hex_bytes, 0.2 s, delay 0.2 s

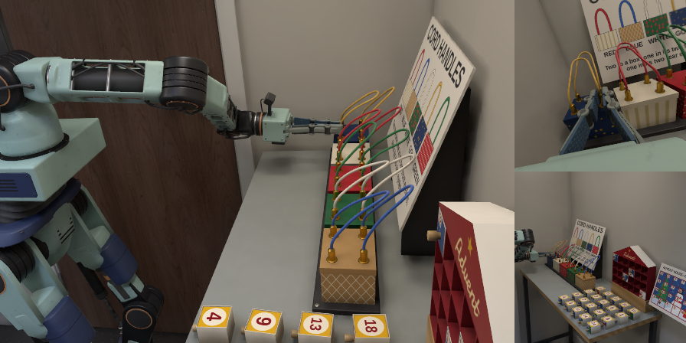R 152 467 1125, 98 8 -19, -19 1 -98, 10. Base. Camera 584, -5 45 89, 99 11 0

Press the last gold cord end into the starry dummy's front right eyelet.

7A97FB806800800800FFF800800800
